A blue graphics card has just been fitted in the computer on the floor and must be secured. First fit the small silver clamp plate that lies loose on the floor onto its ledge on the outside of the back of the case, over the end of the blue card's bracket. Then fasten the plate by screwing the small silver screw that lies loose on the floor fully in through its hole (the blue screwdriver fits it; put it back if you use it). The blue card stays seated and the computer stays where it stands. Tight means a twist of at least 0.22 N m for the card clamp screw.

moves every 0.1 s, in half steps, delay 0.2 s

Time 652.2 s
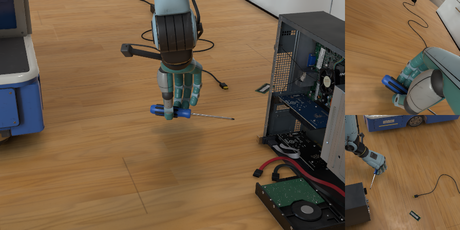C529 R503631497500600500513500599022t518536648i524576649m504575649r485571644l467572630e479468468

R500538500
R502534501t500509498
R499530502t500507498i500497499m501497499
R500520500t500506498
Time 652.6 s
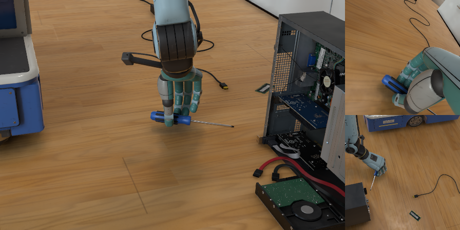C529 R503637497500600500513500599022t518536648i525576649m504575650r485571644l467572630e477474468

R500512500t500505499i500498500
hold
Rt500508498i500497500
Rt500507498
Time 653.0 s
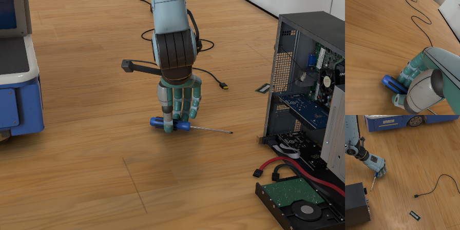C529 R503639497500600500513500599023t518535648i525576649m505575650r485571644l467572630e476477468

Rt500505498i500498499
Rt500505498
Rt500510498i500496499m500496499
Rt501517495i500492498m500495498r500499500
